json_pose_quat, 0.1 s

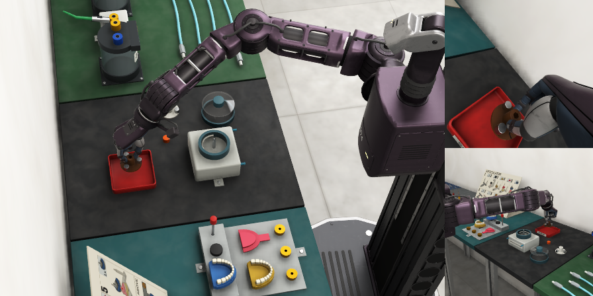R 670 -88 74, 0 0 -100, 95 31 0, 6, tips 12 27 104, 13 52 105, 6 38 52, -8 35 47, -18 35 43. Base. Camera 592 980 1566, -8 -58 -81, -100 9 3
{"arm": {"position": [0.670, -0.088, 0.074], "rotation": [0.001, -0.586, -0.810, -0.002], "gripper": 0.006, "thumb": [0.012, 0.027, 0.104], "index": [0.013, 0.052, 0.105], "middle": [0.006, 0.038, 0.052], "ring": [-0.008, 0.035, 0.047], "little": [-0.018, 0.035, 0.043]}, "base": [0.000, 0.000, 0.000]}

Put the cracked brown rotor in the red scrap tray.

{"arm": {"position": [0.670, -0.089, 0.071], "gripper": 0.000, "thumb": [0.013, 0.044, 0.098], "index": [0.015, 0.035, 0.098], "ring": [-0.009, 0.034, 0.048]}}
